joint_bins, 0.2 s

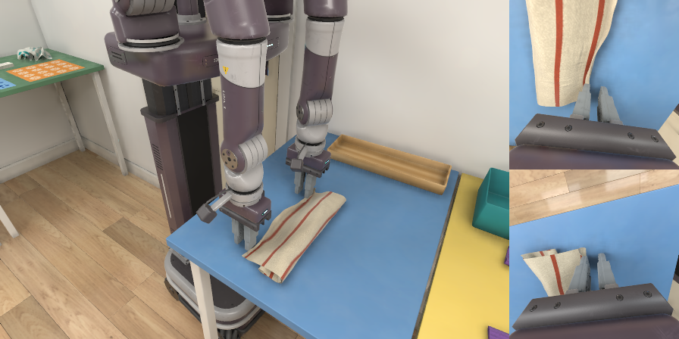R joints 6 44 62 74 -6 0 -94, 345 -220 22, -1 0 -100, -100 -8 1, 18. L joints -33 63 29 89 2 1 127, 341 6 20, -1 0 -100, -100 -9 1, 18. Torso joints 837. Base. Camera 657 -536 518, -55 61 -58, 74 67 0

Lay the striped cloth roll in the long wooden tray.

132 105 147 132 126 128 127 49 123 119 127 147 135 119 126 48 129 128 128 128
